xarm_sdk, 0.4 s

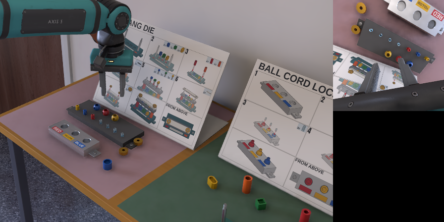R 625 -187 117, 0 0 -100, -39 92 0, 41. Camera -413 -825 837, 77 35 -54, 43 -90 3
arm.set_servo_cartesian([625.4, -187.2, 116.8, -179.8, 0.2, -156.9])
arm.set_gripper_position(313)

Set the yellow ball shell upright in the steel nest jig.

arm.set_servo_cartesian([628.5, -187.5, 91.1, -179.9, 0.2, -149.3])
arm.set_gripper_position(236)
